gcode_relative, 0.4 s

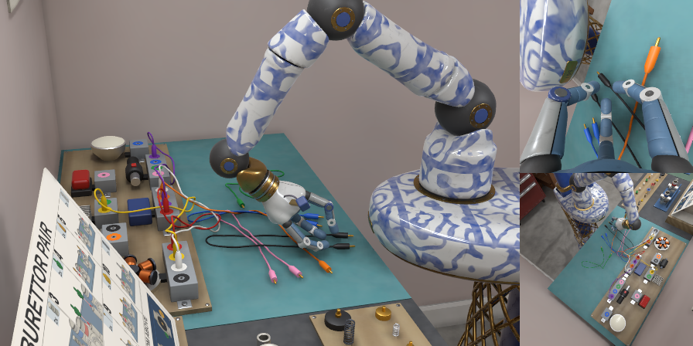R 322 80 853, -74 -7 -67, 66 6 -74, 23, tips 0 -20 147, 17 10 147, -17 10 146. Base. Camera 407 1186 1476, 4 -91 -41, -100 -4 1

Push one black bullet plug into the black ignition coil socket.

G91 G1 X-15.5 Y-3.0 Z-27.9 A0.0 B0.2 C-0.6 S24.2
